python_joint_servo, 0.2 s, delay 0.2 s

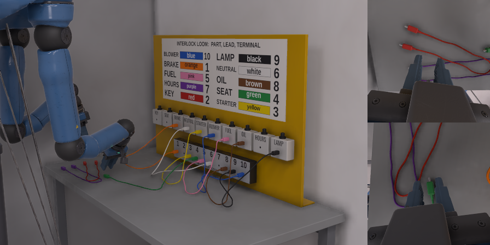R joints -28 1 96 36 -84 -70, 383 93 54, -9 61 -79, 99 14 0, 24. L joints 19 -12 132 7 -107 -26, 375 290 135, 25 -4 -97, -17 -98 0, 24. Torso joints 774. Base. Camera -450 -1723 596, 55 82 -18, 83 -56 -2
right.servo_j([-0.490, 0.026, 1.670, 0.626, -1.465, -1.216])
right.gripper.move(0.024)
left.servo_j([0.337, -0.214, 2.304, 0.130, -1.863, -0.460])
left.gripper.move(0.024)
torso.move(0.774)
base.move(0.000, 0.000, 0.000)

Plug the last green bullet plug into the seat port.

right.servo_j([-0.486, 0.025, 1.658, 0.628, -1.456, -1.227])
